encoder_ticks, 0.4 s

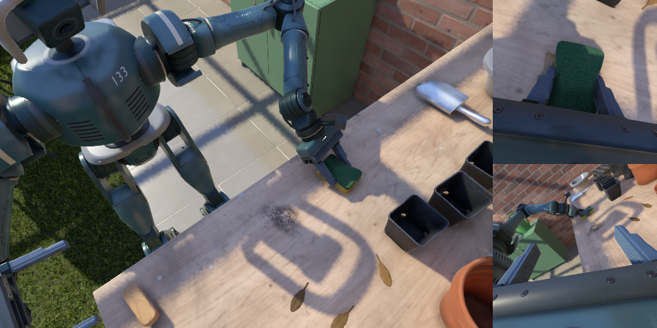R joints 47 34 -6 95 -64 88 -23, 473 -170 247, 4 99 -16, 94 -9 -32, 110. L joints 88 82 -100 120 -137 56 67, 497 390 22, 68 14 -72, 20 -98 0, 53. Torso joints 337. Camera 722 26 688, -49 24 -84, 57 81 -10
2581,2438,1984,3128,1320,3050,1791,110,3054,2976,905,3417,487,2686,2810,53,337

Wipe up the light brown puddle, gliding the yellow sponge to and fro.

2582,2438,1983,3127,1319,3049,1792,110,3038,3054,911,3491,484,2687,2801,52,337
